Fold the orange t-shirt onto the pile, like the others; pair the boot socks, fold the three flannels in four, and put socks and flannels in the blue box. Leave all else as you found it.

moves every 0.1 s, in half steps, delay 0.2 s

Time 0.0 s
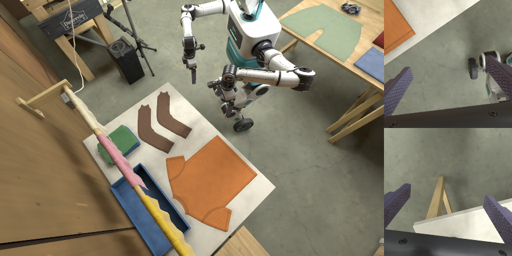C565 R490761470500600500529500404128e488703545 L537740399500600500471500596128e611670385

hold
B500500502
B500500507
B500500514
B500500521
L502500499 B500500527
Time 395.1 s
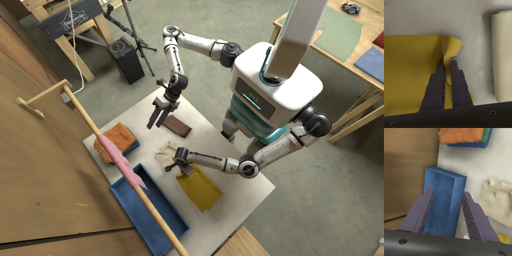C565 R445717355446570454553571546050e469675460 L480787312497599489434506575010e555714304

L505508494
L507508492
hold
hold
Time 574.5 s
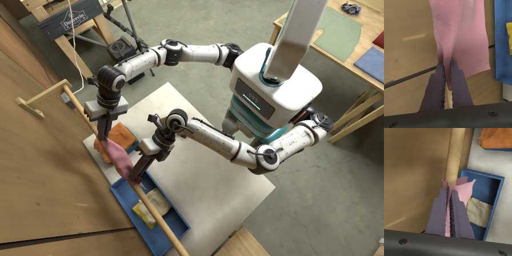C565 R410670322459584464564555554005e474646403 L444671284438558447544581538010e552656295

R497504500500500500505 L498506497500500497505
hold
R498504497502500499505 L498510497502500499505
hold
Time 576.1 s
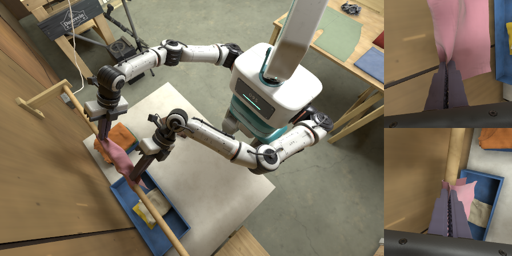C565 R410670322459584465564554555003e474646403 L444671284438559448545581538003e552656295

R502492503 L505496504
R501494502
hold
R500502500
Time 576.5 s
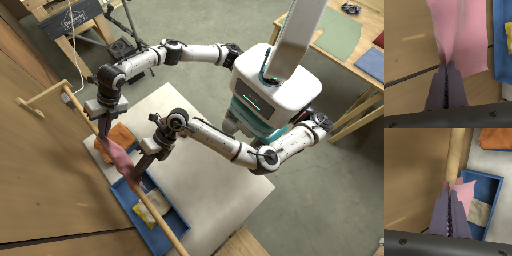C565 R411669322459584465564554554003e474645403 L445670284438559448545581539003e553655294

hold
hold
R500500500
hold
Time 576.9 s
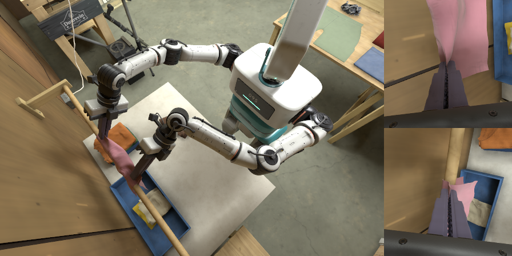C565 R411669322459584465564554555003e474645404 L445670284438559448545581539003e553655294

hold
hold
hold
hold
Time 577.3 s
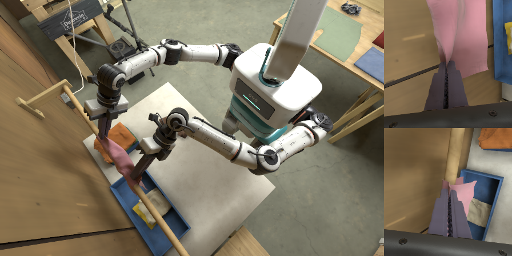C565 R411669322459584465564554554003e474645404 L445670284438559448545581539003e553655294

hold
hold
R501496502498500501500 L501496502
R504492502 L502490503
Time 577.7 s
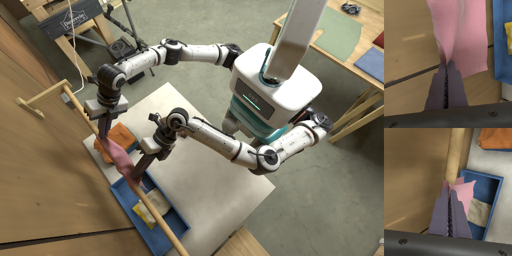C565 R411669322459584465564554554003e474645404 L445670284438559448545581539003e553655294

R508484507496500505500 L506480505502500499500
R512476509495500506500 L509472508502498496500
R515476514493500508500 L513468510502498496500
R518478517493498508500 L515470516502500496500
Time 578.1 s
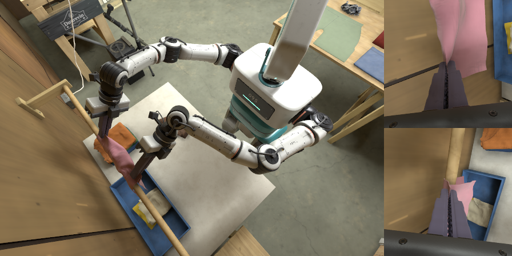C565 R412667323457583463563556554003e473645406 L445668285439560448545580539003e553654295

R520482517493498508500e493494550 L519480516503500498500
R525488516493500508500 L522488516505500496500
R532496519493500508500 L529494516504498495500
R537500520495500506500 L536498518504500495500
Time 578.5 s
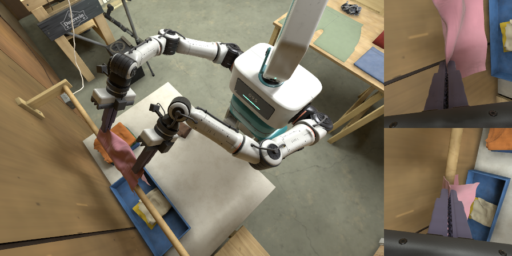C565 R415662326452578459559563551003e471644416 L449662288441562449547578541003e553650297

R543500521495500506500 L544500519502500496500
R548500517495500506500 L549502516502500496500
R548500511494500505500 L550502513504500495500e521494474
R546502508494500505500 L546502508e520492477
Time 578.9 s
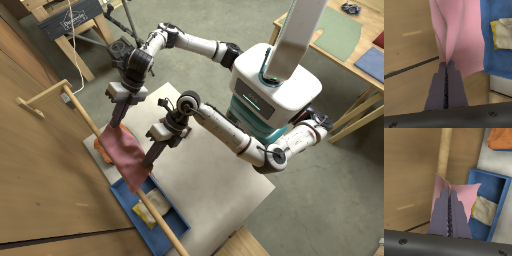C565 R425661331447572455554570547003e469645427 L458661292443565450549576542003e555649294

R541506502 L541506502505500496500
R536510495 L536512495
R536524488 L536526491
R538540487 L538540487500498497500
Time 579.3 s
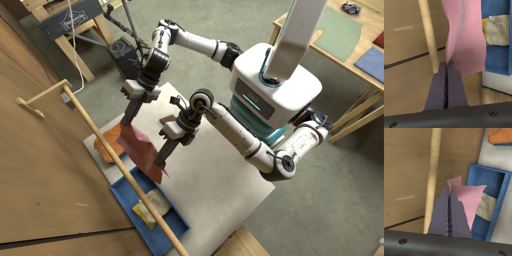C565 R434662332445568452552573544003e469646433 L467662294444568452551574544003e560649288

R538552484e496506495 L537552483
R537560483 L536560481
R536566478502498499500 L537566480
R533568478 L534568479
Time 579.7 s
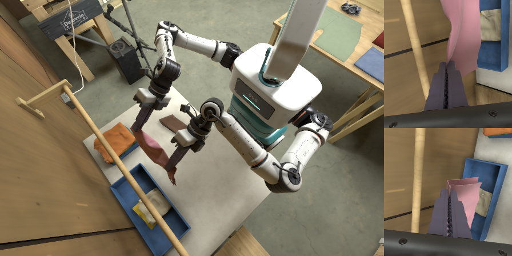C565 R442671329445569453552573544003e469647432 L475671291445568452551573545003e565654280

R529566479502500499500 L526566478503500498500
R524562479 L522562479
R520558480 L520558480
R517558480e497512480 L520556480
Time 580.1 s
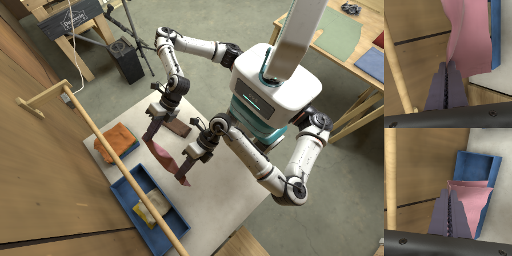C565 R449686324445569453553572545003e467651428 L482686286445569453552572546003e572663272

R516556481 L517558480
R517556480 L516558481500500497500
R516558481 L516558481e527526482
R516560481 L513558480e528524484
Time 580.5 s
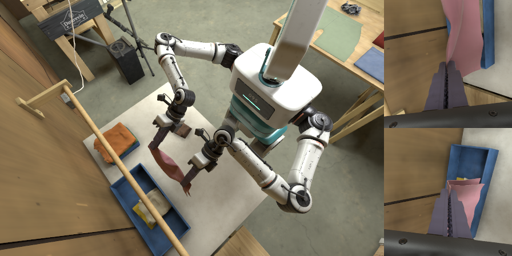C565 R453697320445569453553572545003e466655423 L486697282445569453552572546003e578671267

R516560481502500499500 L514560482
R513562480502500499500 L514562482
R511558482 L513558480
R512562483 L512562483
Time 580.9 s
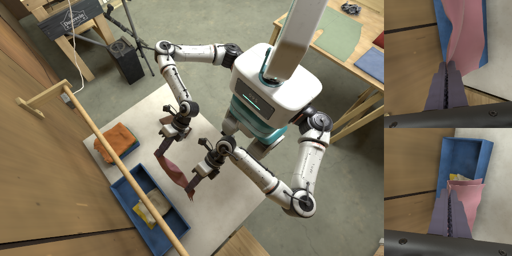C565 R457712316446570454553571546003e465660417 L490711278446570453553572546003e583677264

R510562483 L510562483
R510564483 L508564481502500499500
R507564482e504526472 L508564481
R507564482 L507564482
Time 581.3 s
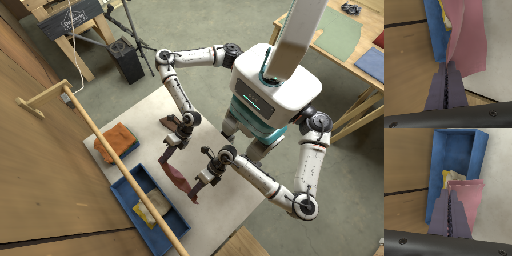C565 R459725312446570454553571546003e465667412 L492725274446570453553571546003e588684262

R505560484 L505560484
R503556488 L502556486
R502546489 L502546489
R501536492 L501536492
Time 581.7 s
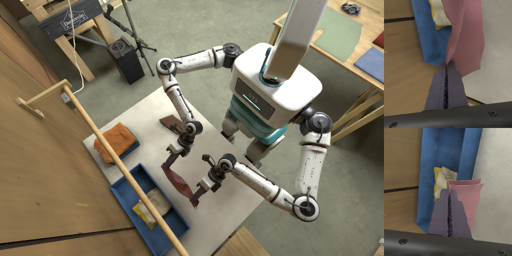C565 R460738308446570454553571546003e466673406 L493737270446570453553571546003e593691261

R501524494502500499500 L501524494
R500514497 L500514497
L502506499
hold
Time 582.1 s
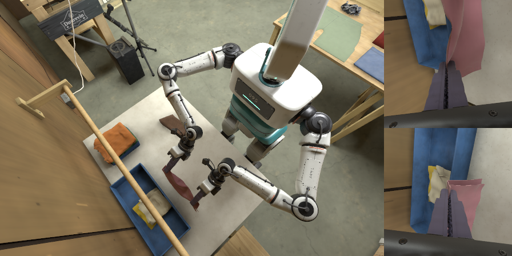C565 R460746306446571454553571546003e467678403 L493746268446570453553571546003e594695262

hold
hold
hold
hold
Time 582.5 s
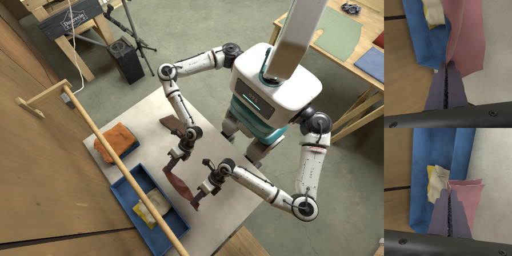C565 R460746306446571454554571546003e467679403 L494746268446570453553571546003e595695262

hold
R500502500
R498508501 L499508498
R497518500 L499518498
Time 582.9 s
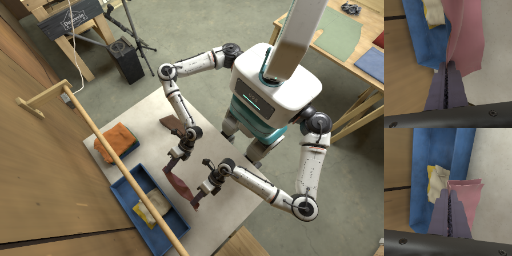C565 R460746306446571454554571546003e467679403 L494746268446570453553571546003e595695262

R496532501 L500532497e503506500
R495542504 L502544496502502499500
R499546506 L505548496
R505544506497500500500 L507544502500500500500
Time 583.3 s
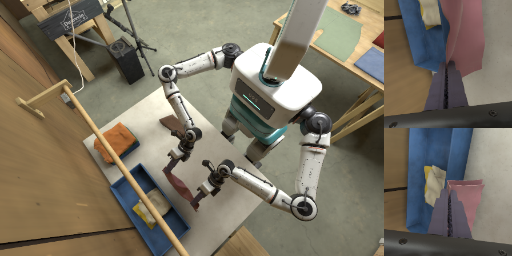C565 R460752306446571454554571546003e467681403 L493751267446570453553571546003e595696262

R517540512e501518502 L517540512
R525538524498500501500 L527538522498500501500
R532534526500500503500 L532536526
R530534527498500504500 L530534527498500504500
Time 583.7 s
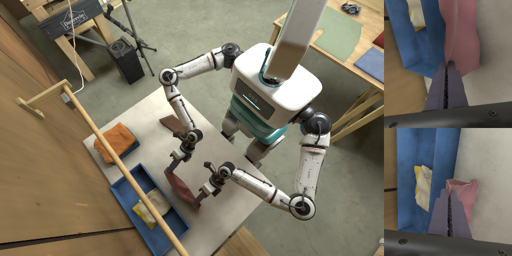C565 R462761309446570453554571545003e467686403 L496761269446571454554571546003e596700263

R530534527 L530532527
R532532526497500502500 L533530528497500502500
R533530528498500504500 L533530528497500502500
R531528529498500504500 L533528528498500504500
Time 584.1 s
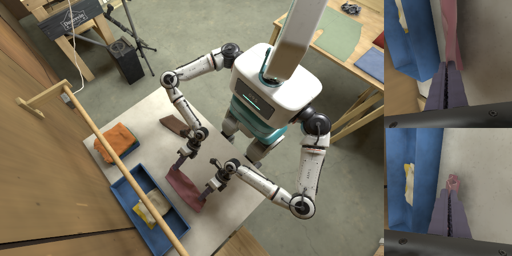C565 R469768315445568452552573544003e468692404 L503768275445569453552573545003e600706264

R533528528496500505500 L533526528497500502500e512518506
R533526528496500505500 L533528528495500504500e509520508
R533526528495500504500 L531526529496500505500e510522510
R530524527497500502500 L531524529498500504500
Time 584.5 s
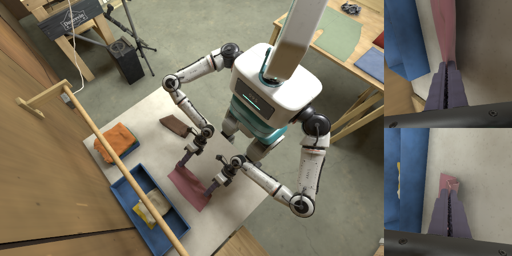C565 R475774320443566451550575543003e469698405 L510774280443566451550575543003e603711265

R529522526498500504500 L531522525497500502500
R526518521498500504500e508518494 L526518521497500502500
R519512516 L516512515
R510506510498500501513 L510506510498500501514
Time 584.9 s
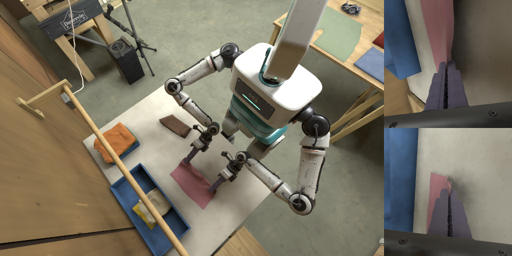C565 R483780327441563449547578541003e471704406 L517780287441563449548578541003e605715267

L505502504
R501502502 L503502500
hold
hold
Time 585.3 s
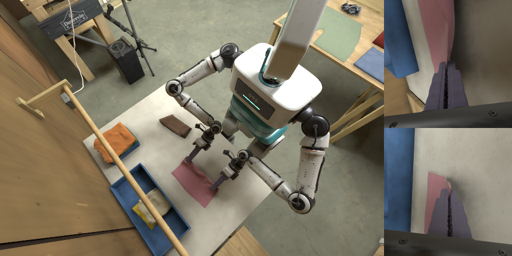C565 R485781329441561448547579540003e472706405 L519781289440562449547579540003e606718269

L500500500
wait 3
R501500502 L501500502
R505500504 L505500504
R509500508 L509500508
R513498510 L513498510
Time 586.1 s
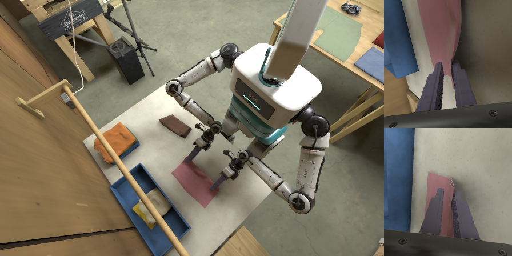C565 R485781329440561448547579540016e472706405 L519781289440562449547579540017e606718269

R516498515 L516498515
R522498519 L520498517
R522498519 L522498519
R523498518 L523498520
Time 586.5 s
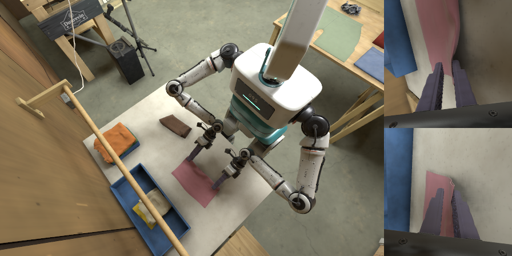C565 R488781331441562448547579540016e472708406 L522781291440562449547579540017e607719269

R523498518 L523498518e502504503
R520498517 L520498517e501502502
R515498514 L515496514
R513500510 L511498512
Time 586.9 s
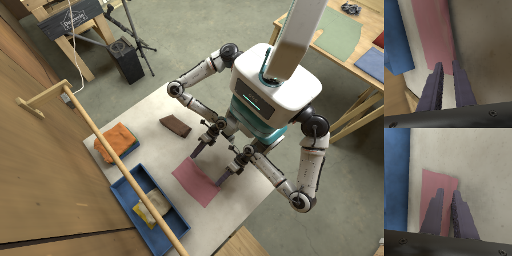C565 R493780335441562448547579540016e473710406 L527780295440562449547578540017e609720270

L506500505
R501500502
hold
hold
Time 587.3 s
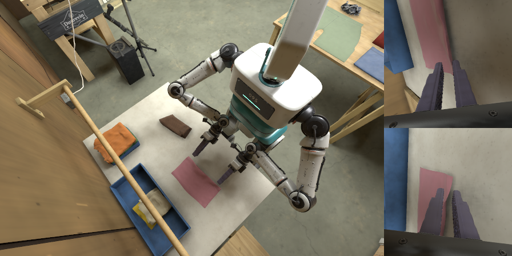C565 R495780338441561448547579540016e474711406 L529780298440562449547579540017e609721270

hold
R497496502502500499500 L499496498503496500500
R494492505503500498503 L496490498506492501503
R489484508504500495500e486476508 L493482500508486501500
R485478514507500492505 L489474498511480502506
R482474516507500492500 L486472498514478502500
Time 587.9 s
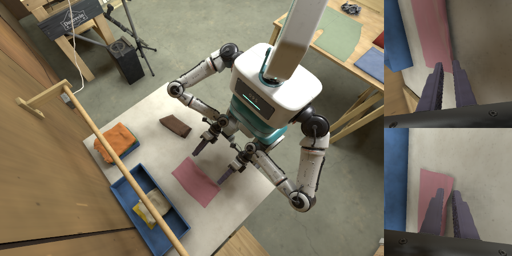C565 R495779338441563449547578541016e473710407 L529779298442563448546578543017e609721271

R482474516507500492500 L484472499516478501509
R480476517507500492500 L484474502516476501500
R479478516508500491503 L480476503514476502500
R478478517508502491500 L478480504514478502500
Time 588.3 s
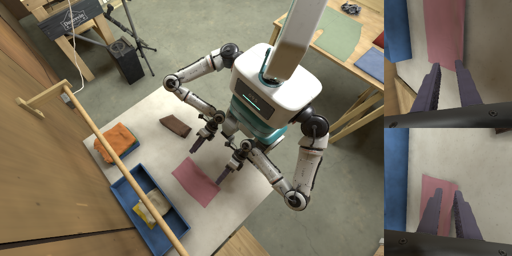C565 R491774341445568452552573545021e469703412 L526773297449568447537573557026e604722272

R477478520507502492500 L478482504514478502506
R477478520506500491500 L478486504514476502500e463504517
R476480521507500490504 L476490505514474502503
R473480520507500490500 L472492506517472502500
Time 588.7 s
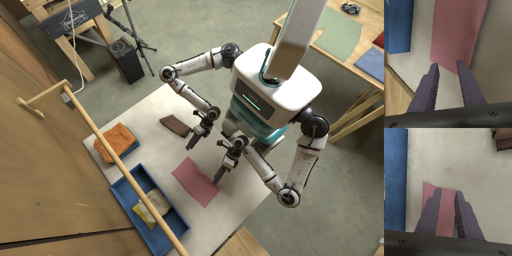C565 R487769345449574456556568548024e465695419 L522769298457572446526567569032e597725276

R472482523506498488500 L470492510518472501503
R471480524505498486500 L467492512518472501500
R469480525503500488503e499458563 L464492515517472502503
R468482527503500488500 L460494517517470502500
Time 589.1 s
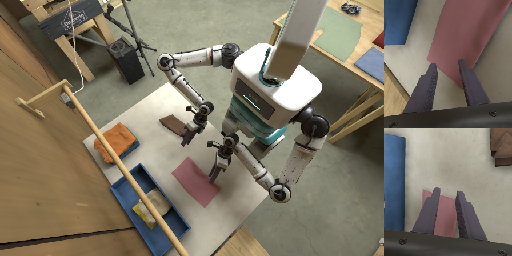C565 R481765350456580460561559552028e463687431 L516766300468579448508557582037e588726281

R468482527505500486500 L459494518518470504503
R468482527505500486500 L457494519518472504500
R468482527505500486504 L458496521520472503504
R468484527506498488500 L457496522520472503500
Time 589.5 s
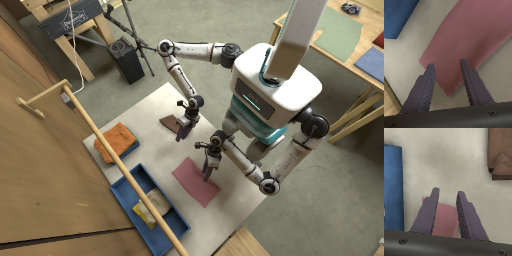C565 R474761355463585462566553553031e464679444 L509765303477585453490546588044e578728289

R469484525506498488500 L457496522517472502503
R472486523505500486500 L461498521517472502500
R474486519503500488503 L463498520518472504500
R476488518504500489500 L464502522515476504500
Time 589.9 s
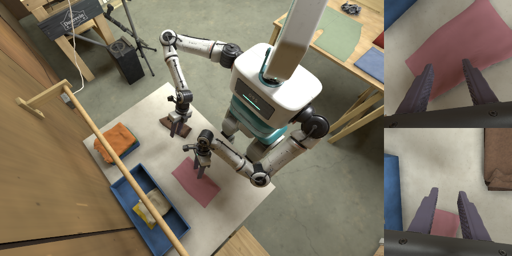C565 R467757361472590465570544556035e467675455 L499764307485591461470533589051e569727298

R478488517504498489500 L465506523512480503500
R478488517503498490500 L464512525511482502500
R476490518504498492504 L462516526511482502503
R478492517506500491500 L464518525511482502500
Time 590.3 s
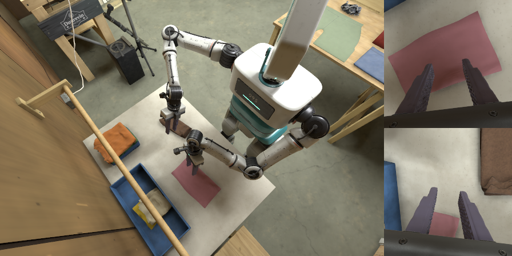C565 R462754365481593468574535558038e469673460 L491764312491595470452522585050e562725305

R479492516506500491500 L465522523511482502500e480484523
R482492513504498492500 L470526520512482503500e483482510
R486492511504498492500 L475526516511484504500e486484505
R490494507504500492500 L481526512510486503500e492490506
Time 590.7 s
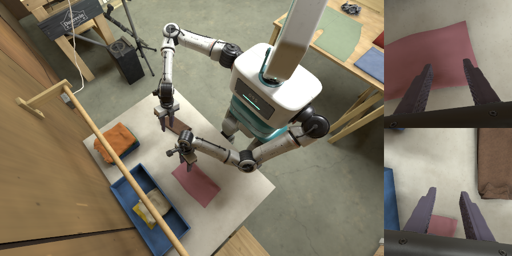C565 R457752369489595471576527559042e470673462 L482769318494598479439513578053e556722312

R494496505502500493503 L486528508507488502500e494494502
R495498504504498495500 L489532506504494502500e496494498
R496498505 L492534503e497496500
R497498502502500499500 L494534502e497498500
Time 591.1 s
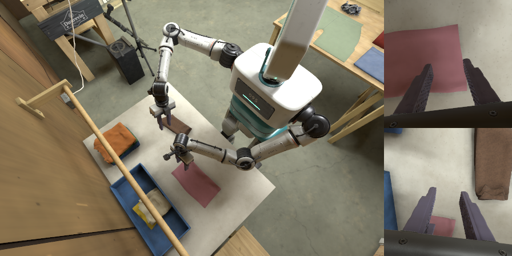C565 R454750371494596473577521561042e470672462 L478774321495599485431508572053e554719313

R498500504502500499500 L496534501e499498498
R498500501502500499500 L497530500e500500500
R500500500502500499500 L500524500e500502503
L500516500
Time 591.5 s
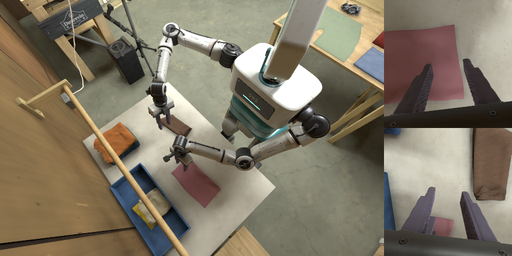C565 R454750372497597475576518562045e470672461 L476782322495599485430507571053e553718313

L498510501
Le498496497
hold
hold
